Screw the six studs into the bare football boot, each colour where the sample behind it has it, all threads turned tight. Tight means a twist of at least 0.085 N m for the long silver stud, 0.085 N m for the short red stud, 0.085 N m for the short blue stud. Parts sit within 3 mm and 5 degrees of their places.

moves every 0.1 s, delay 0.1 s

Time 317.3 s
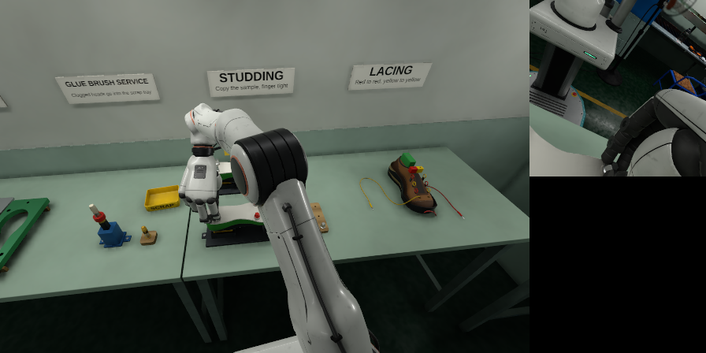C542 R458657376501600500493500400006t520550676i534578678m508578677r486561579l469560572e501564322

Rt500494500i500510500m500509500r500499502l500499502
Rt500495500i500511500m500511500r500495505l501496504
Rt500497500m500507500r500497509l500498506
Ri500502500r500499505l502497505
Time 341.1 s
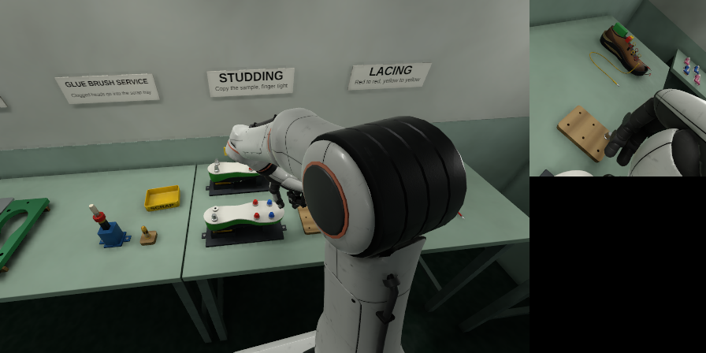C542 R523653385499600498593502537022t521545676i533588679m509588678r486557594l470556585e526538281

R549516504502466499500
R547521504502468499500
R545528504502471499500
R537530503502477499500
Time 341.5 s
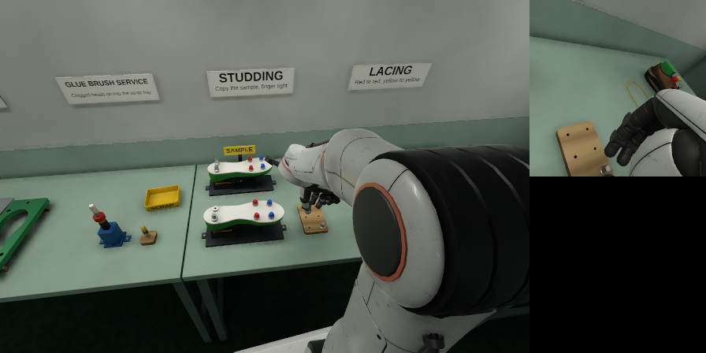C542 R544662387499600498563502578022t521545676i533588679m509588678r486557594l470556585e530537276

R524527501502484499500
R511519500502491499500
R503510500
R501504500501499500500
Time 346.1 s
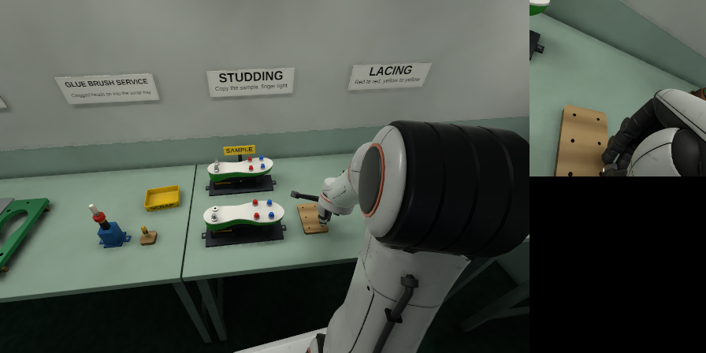C542 R552676388500600500536500593005t521552677i534577678m509579678r486558586l470557578e533539283

R496488499500494500500
R496489499500494500500
R495489500500494500500
R494490500500493500500
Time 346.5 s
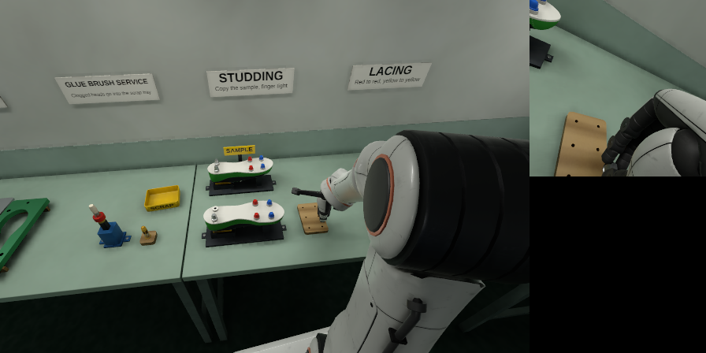C542 R550671388500600500528500596005t521552677i534577678m509579678r486558586l470557578e532538279

R494490499500493500500
R493490499499493500500
R490489499499491500500
R488488500500490501500
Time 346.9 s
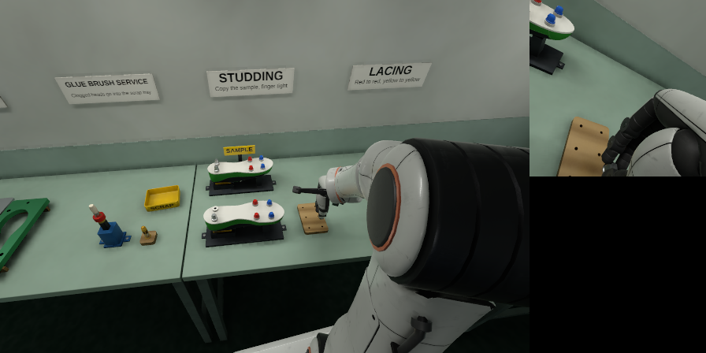C542 R548667388501600499518500598005t521552677i534577678m509579678r486558586l470557578e532537275

R487487500500488501500
R485486500500486500500
R482485500500483500500
R477485499500479501500
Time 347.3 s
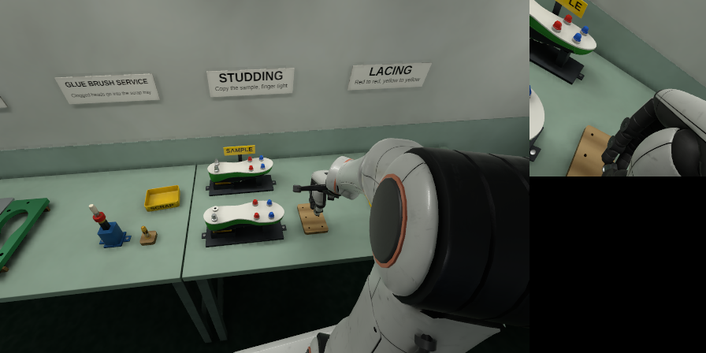C542 R541661388501600500498500600005t521552677i534577678m509579678r486558586l470557578e531537272

R474484500500476501500
R470483500499471501500
R464483499499465501500
R459484499499460502500
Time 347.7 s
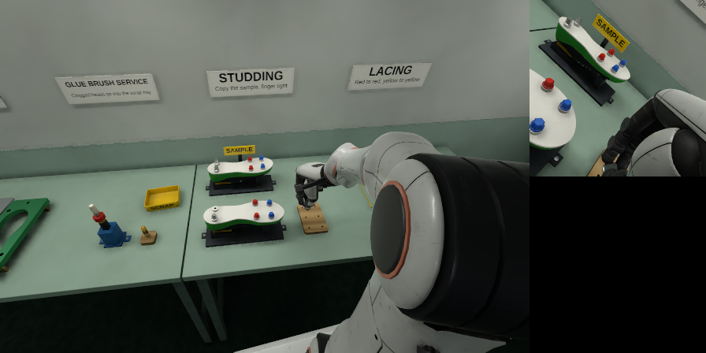C542 R529654388502600500459501591005t521552677i534577678m509579678r486558586l470557578e531537273

R454485499499455502500
R450487500499450502500
R448489499498447501500
R447491499498447501500
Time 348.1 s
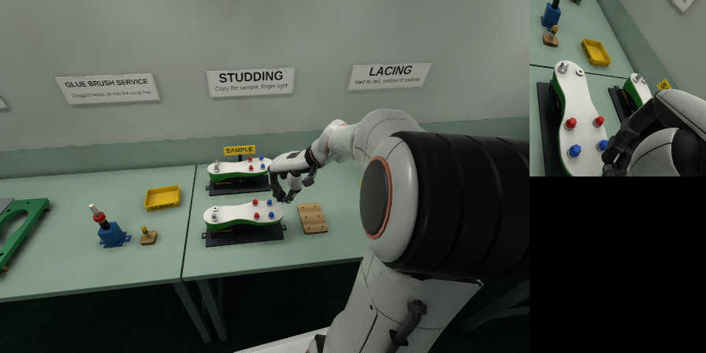C542 R509648388502600501410501544005t521552677i534577678m509579678r486558586l470557578e532539287

R445493499498448502500
R445495499498450501500
R443496499498450501500
R443498498498454500500
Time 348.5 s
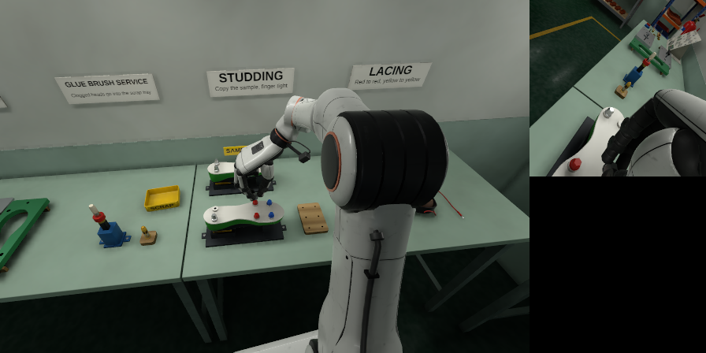C542 R485644388501600502405501468005t521552677i534577678m509579678r486558586l470557578e524547308

R444501498498460500500
R448503498498467500500
R463505499499479500500
R476505499499488500500
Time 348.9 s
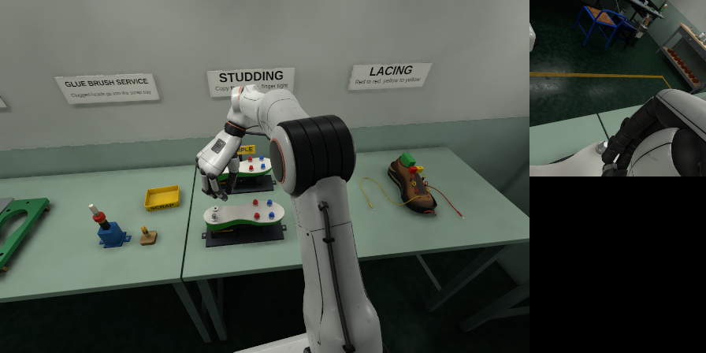C542 R462644387500600500437500422005t521552677i534577678m509579678r486558586l470557578e511559321

R489504499499495500500
R496503499500498500500
hold
hold
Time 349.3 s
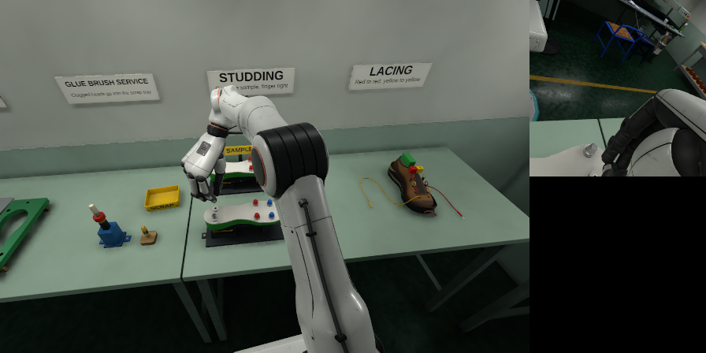C542 R457646387500600500443500418005t521552677i534577678m509579678r486558586l470557578e508562323

R501499500
hold
R501500499
R501505499
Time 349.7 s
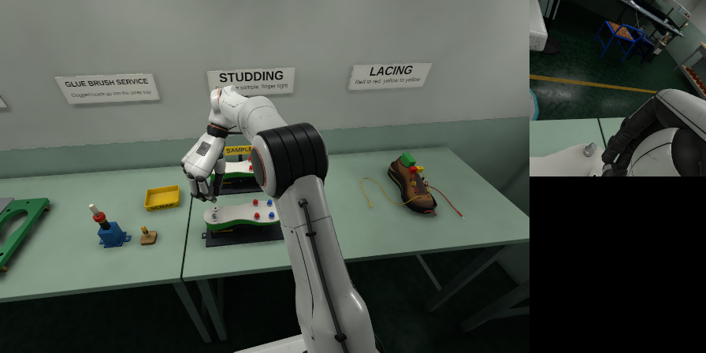C542 R457647387500600500443500418005t521552677i534577678m509579678r486558586l470557578e508562323

R501510499
R501516499
R502517499
R502514499
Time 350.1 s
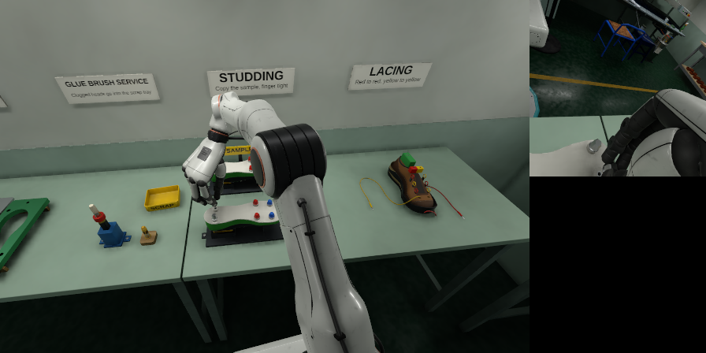C542 R457653387500600500443500418005t521552677i534577678m509579678r486558586l470557578e508563325

R501508499
R501505499
R501503499
hold
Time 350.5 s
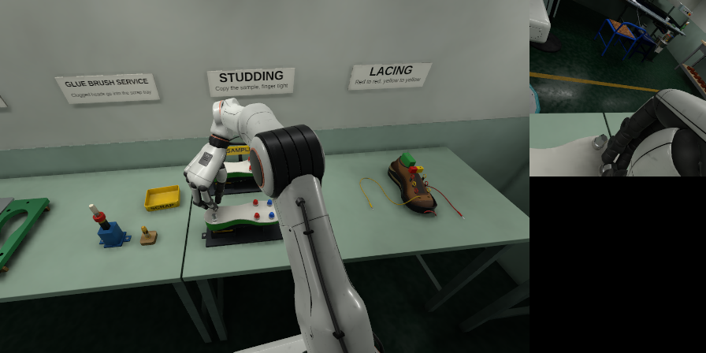C542 R457656387500600500443500418005t522552677i534578679m509578678r486558586l470557578e507563325

hold
R501500499t499504499
R501501499
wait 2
R501500500500511500500t500508498i499496499m500497499
R501500499500524500500t500512496i499494498m500495498r500501497l500501498
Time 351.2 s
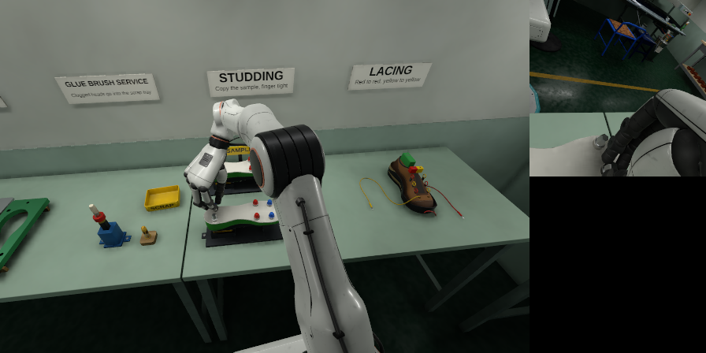C542 R457656387500600500441500419005t521552677i534577678m509578678r486558586l470557578e508562324

R501500499500537500500t501512496r500501496l500501497
R501500499501546501500i499493498m499494498l500501497
R501500498501550501500t502512497r500501497l500501497
R501500498502550501500
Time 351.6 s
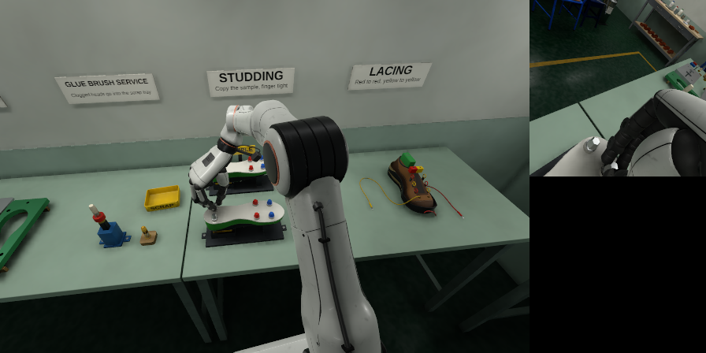C542 R457657387501600499406500465003t520552676i534576678m509577678r486559582l469558575e516551312

R501500498502547501500r499502498l500501498
R501500498502544501500
R500500498502539500500
R500500498502533500500
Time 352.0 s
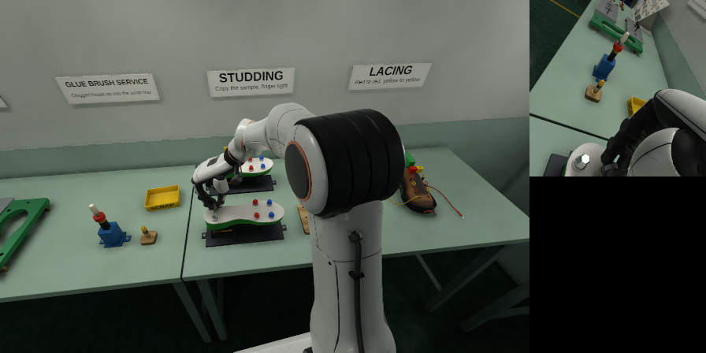C542 R457657387500600498406501533002t520553677i534576678m508577678r485561580l469559572e520542295

R501500498502528500500
R501500499501525500500
R500500499501521500500
R500500499501518499500
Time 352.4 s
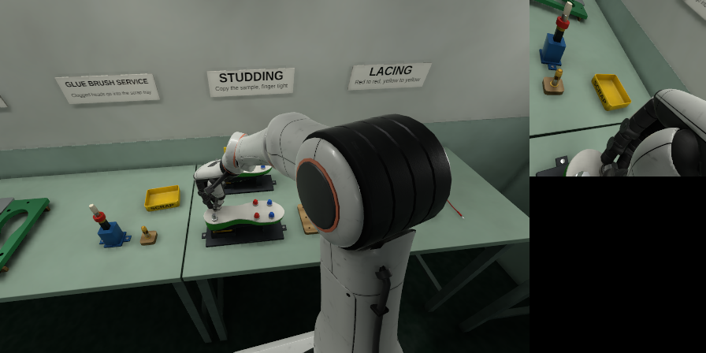C542 R457657387500600499427501568002t520553677i534576679m508577678r485561580l469559572e521540287

R500500499501516499500
R500500499501514500500
R500500499501513500500
R500500499501513499500
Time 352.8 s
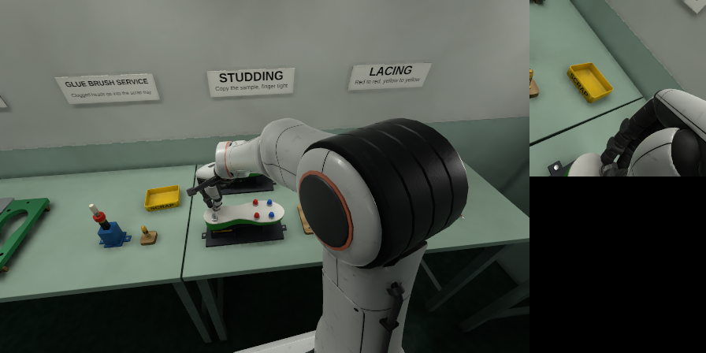C542 R457657387499600499445500584002t520553677i534576679m508577678r485561580l469559572e521539284

R500500500500513499500
R500500500500514500500
R500500500500515500500t504512496i498494497r500501499
R500500499500516499500
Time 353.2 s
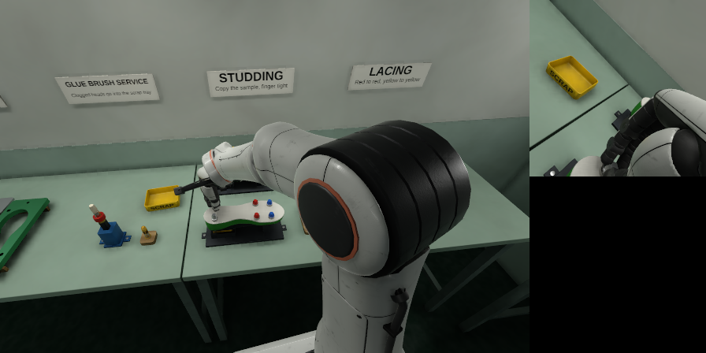C542 R457657387499600499464500593002t520553677i534576678m508577678r485561580l469559572e520539283

R500501500500518499500
R500500500500522499500
R500500500501524499500
R500500500501531499500
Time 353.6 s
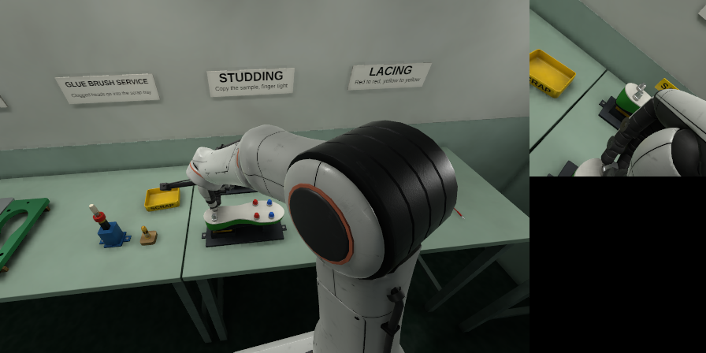C542 R457657387499600499493501600002t521553676i534576678m508577678r486562580l469559572e517540284

R500500500500541499500
R500500501500547499500
R500500501500548499500
R500500500499549499500
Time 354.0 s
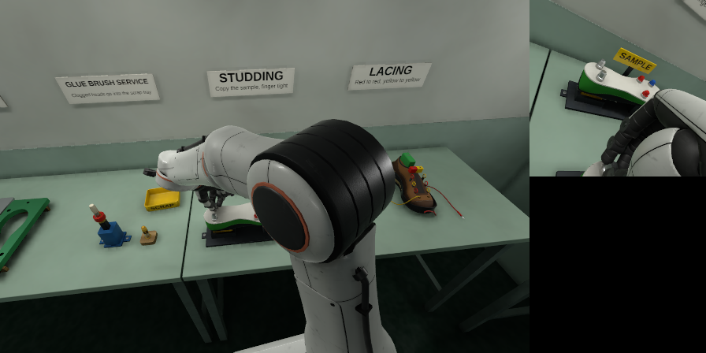C542 R457657387499600501552500585002t521553676i534576678m508577678r486562580l469559572e506544292

R501500500499551499500
R501500500499552499500
R501500500499553499500
R501500500498554500500
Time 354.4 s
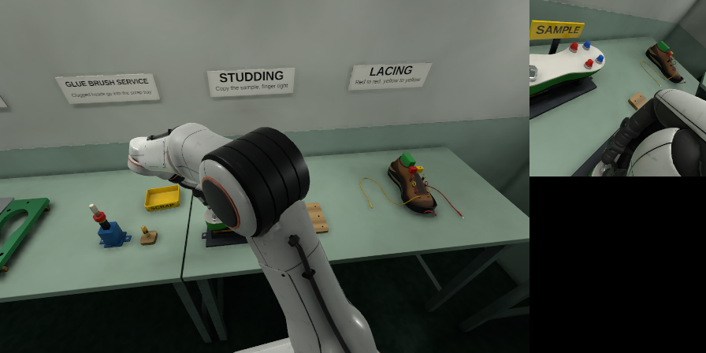C542 R457657387500600501597500525002t521553676i534576678m508577678r486562580l469559572e492557306

R502500500498555500500
R502500500499554500500
R502500499499554501500
R502500499499553501500
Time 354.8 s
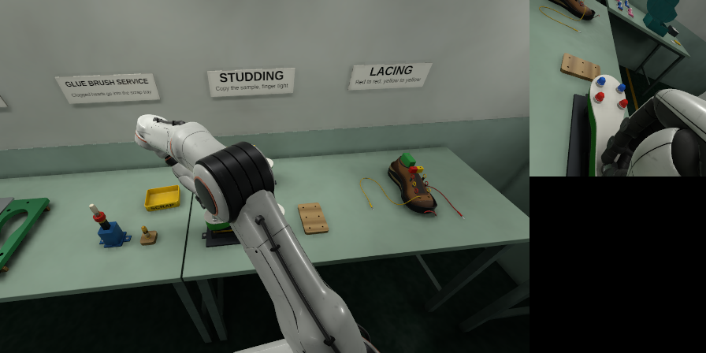C542 R457657387501600501584500446002t521553676i534576678m508577678r486562580l469559572e488572322

R502500500499550501500
R502500499499545502500t502510497m500496498
R502500499500538502500t501504499i499497499m500498499
R501499499500527502500t500499500i500501500m500501500
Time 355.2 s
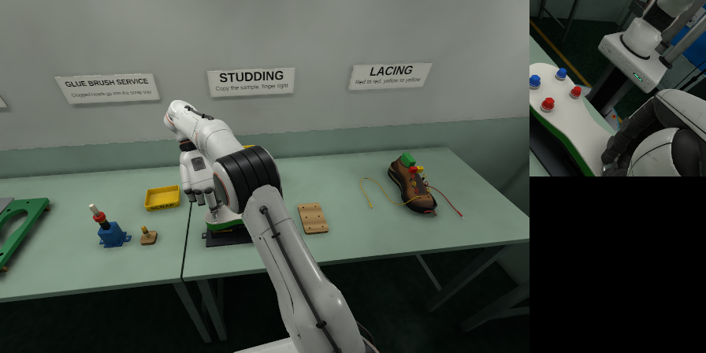C542 R457657387501600500528500404002t521553676i534576678m508577678r486562580l469559572e494576330

R501499499500515502500t500499500
Rt500498500i500502500m500502500
R501499499500501501500t500498500i500503500m500503500
Rt501496500i500506500m500506500r500500501l500500501
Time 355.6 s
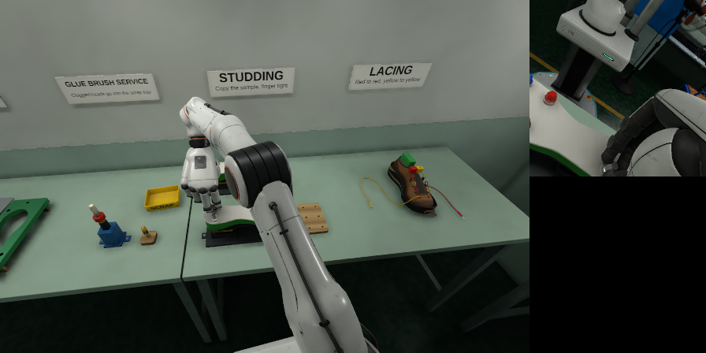C542 R457657387501600500509500400006t521551677i534578678m508578678r486562580l469559572e496575330

Rt501493500i500511500m500511500r500500504l500499502
Rt500495500m501508500r500497508l501497507
Rt500498500i500505500m501504500r501494507l501498505
Rr500497507l501498507
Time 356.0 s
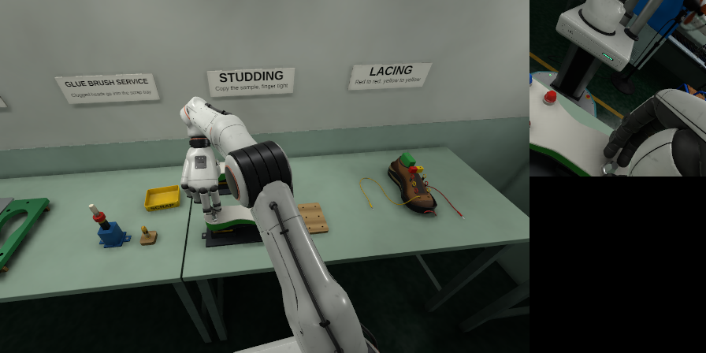C542 R457657387500600500509500400023t521545677i534589678m509588678r486559586l469557577e496575330

R502498499i500499500r500499506l501499506
hold
Rr500500503
Rl501500501
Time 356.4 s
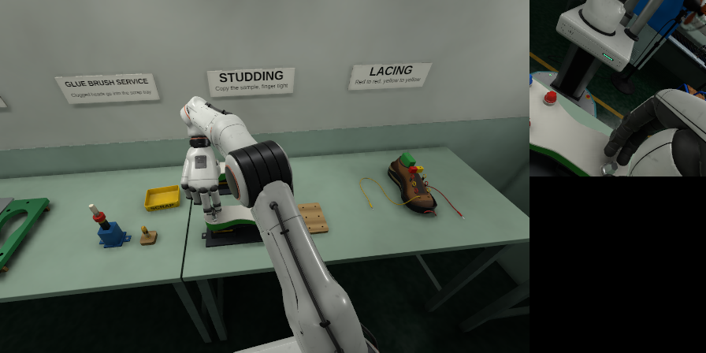C542 R457656387500600500509500400022t521545677i534588678m509588678r486557593l470556584e496574330

hold
R501499499500496500500
R501498499500488500500
R501496499500477500500
R501496499500465500500
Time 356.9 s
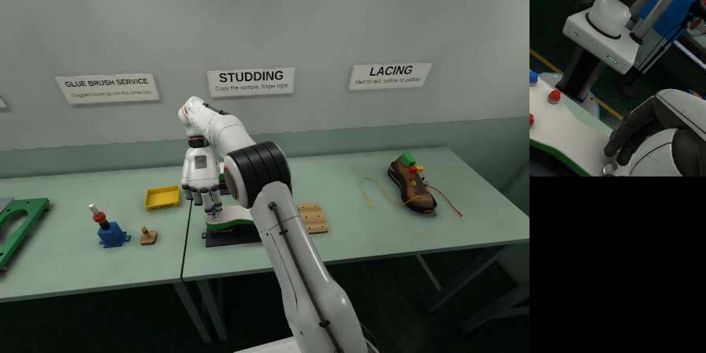C542 R457656387500600500521500402022t521545677i534588678m509588678r486557594l470556584e494575329

R500496498500457499500
R500497498500452499500
R500498498500449499500
R501499498500447498500
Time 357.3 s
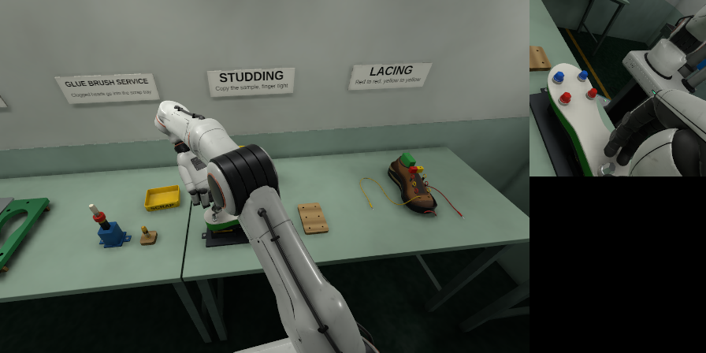C542 R457655387499600500577501436022t521545677i534588678m509588678r486557594l470556584e489570321

R501499498501446498500
R501498499501447499500
R501498499501447500500
R501498498501448500500
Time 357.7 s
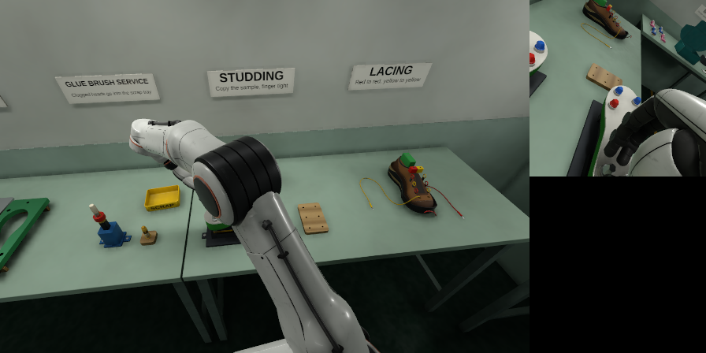C542 R457655387500600499599500511022t521545677i534588678m509588678r486557594l470556584e493556306

R501498497501449500500
R501499498501451500500
R501499498501452500500
R501499498501453501500
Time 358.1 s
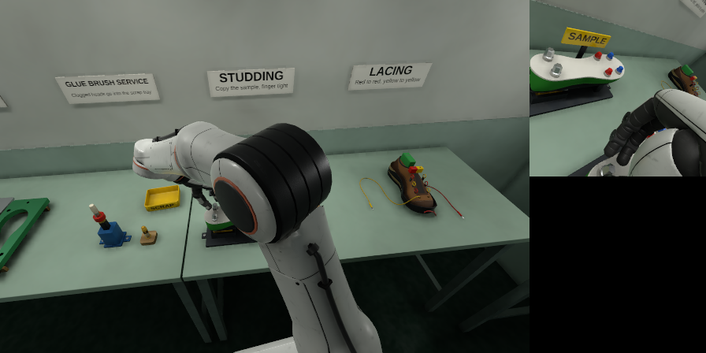C542 R457655387501600499564500577022t521545677i534588678m509588678r486557594l470556584e506544292

R501498498501452501500
R502498498501456501500
R502498498501466502500
R501499498500472502500
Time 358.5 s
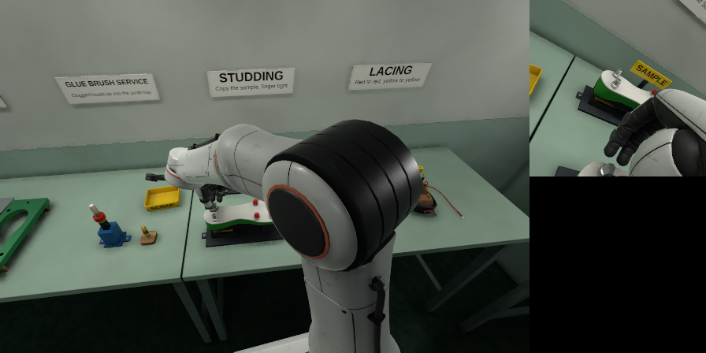C542 R457655387501600499502501600022t521545677i534588678m509588678r486557594l470556584e517540284

R501499499500476501500
R502498500501479501500
R502498500501482501500
R502499500500484502500
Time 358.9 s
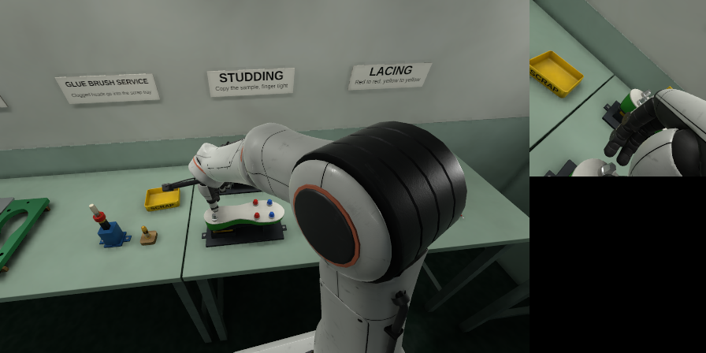C542 R457655387501600500467501595022t521545677i534588678m509588678r486557594l470556584e520539282

R501499500500486501500
R502499500500487501500
R501499499500486501500
R502499500500486501500
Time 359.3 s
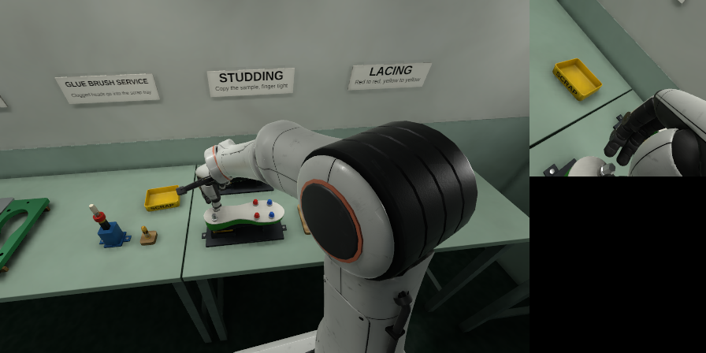C542 R457655387501600500448500585022t521545677i534588678m509588678r486557594l470556584e521539283

R501499500499485501500
R501500500499484500500
R501500500500482500500
R501499499500479501500
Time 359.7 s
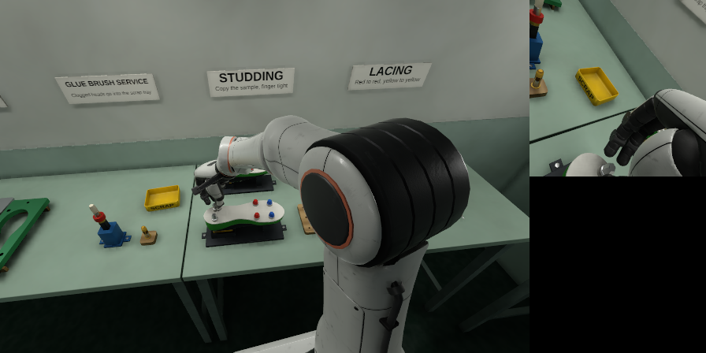C542 R457655387501600500429501570022t521545677i534588678m509588678r486557594l470556584e521540287

R502499499500477501500
R501499500499472501500
R501500500499466500500
R501500500499461500500
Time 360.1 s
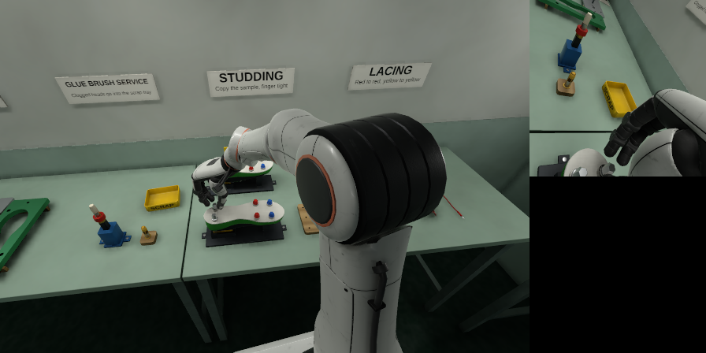C542 R456655387500600501407500537022t521545677i534588678m509588678r486557594l470556584e520542296

R502500500499456500500
R503500500498452500500
R502502500498451500500
R502505500498453499500t500503500i500497500m500498500
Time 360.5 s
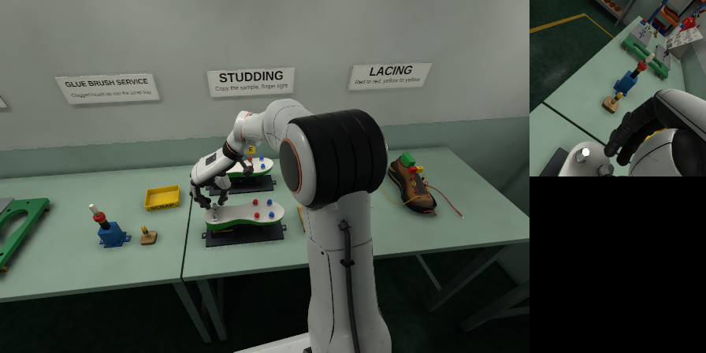C542 R457655387500600501404500471022t521545677i534588678m509588678r486557594l470556584e515551313

R502505499498462499500t500505500i500495500m500495500
R501504499498474499500i499495500
R502502499499487498500t500505500i499495500m500495500
Rt500504500i500495500m500495500
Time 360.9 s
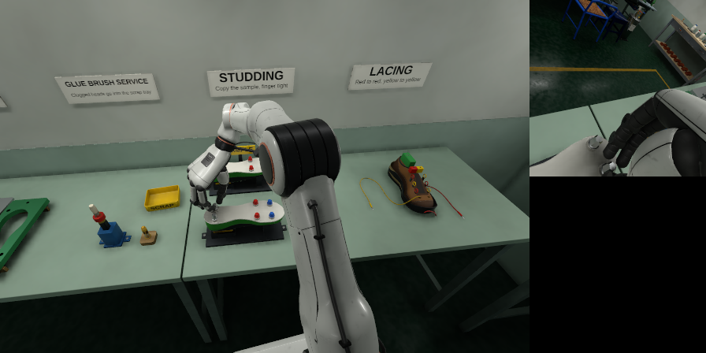C542 R457656387499600501430500429013t522550677i534583678m509584678r486557594l470556584e510560322

R501499498499500499500t500504500i500495500m500495500
Rt500499500i500494500m500495500
R501500499500502500500i500494500m499500500
R502500499500511500500t500506498i500498499m500499499
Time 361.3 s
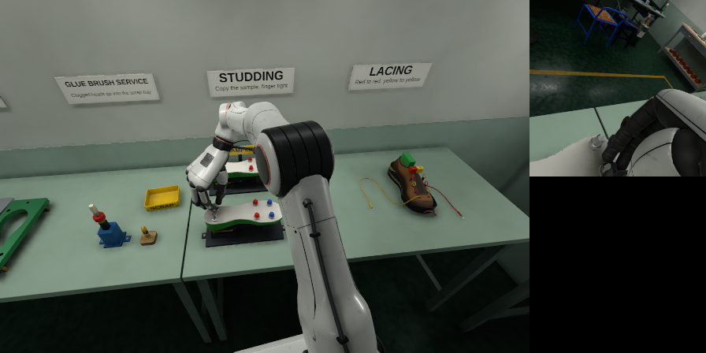C542 R457656387500600500430500428007t521550677i534578679m509579678r486557594l470556584e510560322

R502499499500522500500t501512497i499499498m500498498r500501496l500501497
R502499499500534500500t501512497i499499498m500497498r500500496l501500496
R501498498501545500500t502511497i499497498m500496498r500500496l501501496
R501498498501550501500t502511497i499495498m499495498r500500496l501501496
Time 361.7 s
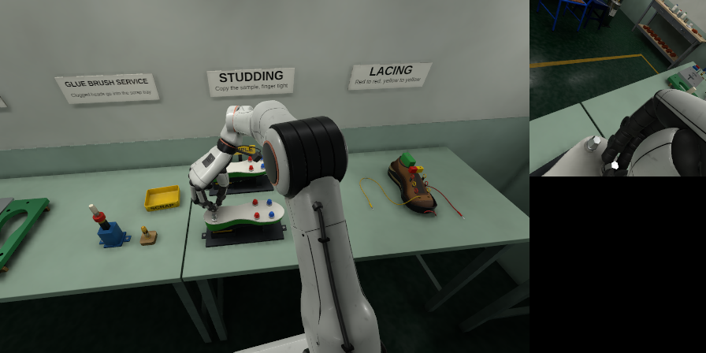C542 R457657387501600499408501460004t521553676i534578678m509579677r486557590l470556581e515551313

R500498498502550501500r500500496
R501498499502546501500r500501496l500501497
R500498498502540501500m500497499r500501496l500501497
R500498499502536500500
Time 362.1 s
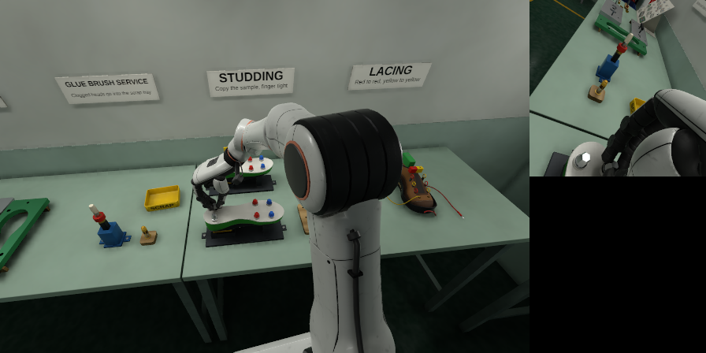C542 R457657387500600498405501530003t521554676i534578677m508578677r486558585l470558577e520543296

R500498499502530500500r499501496l500501497
R500498499502525500500
R500498499502521500500
R500498499501518500500t503510497i498494499r500502498l500501498
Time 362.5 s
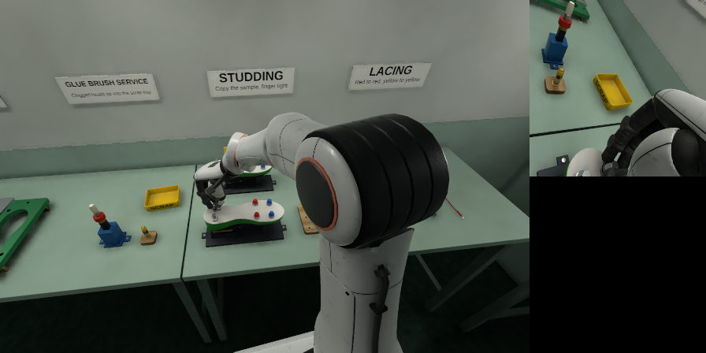C542 R457657387500600499426501567003t521554676i534578678m508578677r486559581l469559574e521540287

R500498499501516500500
R500499500501515500500
R500499500501514500500
R500499499501513499500
